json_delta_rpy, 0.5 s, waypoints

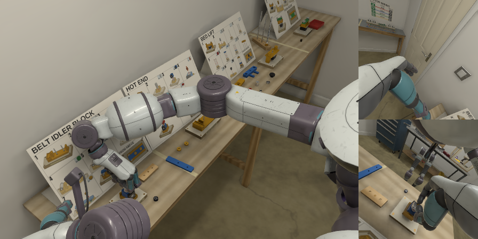R 756 -29 88, 0 -1 -100, -100 9 0, 0, tips 24 44 133, 28 69 135, 9 54 91. L 697 344 424, 66 -44 -61, -42 -89 19, 119, tips 21 14 152, 30 -130 154, 6 -130 154. Base. Camera 294 543 1017, 31 -69 -65, -91 -41 0

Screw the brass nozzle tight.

{"right": {"position": {"x": 2.8, "y": -2.0, "z": -1.7}, "rotation": {"roll": 0.0, "pitch": -0.1, "yaw": -56.8}, "thumb": {"thumb_x": 0.9, "thumb_y": 7.2, "thumb_z": -3.4}, "index": {"index_x": 0.6, "index_y": -6.3, "index_z": -3.4}, "middle": {"middle_x": 0.0, "middle_y": 0.1, "middle_z": -8.1}}, "left": {"position": {"x": -0.1, "y": -0.9, "z": 0.4}}, "base": {"forward": 0.0, "left": -0.1, "turn_left": 0.0}}
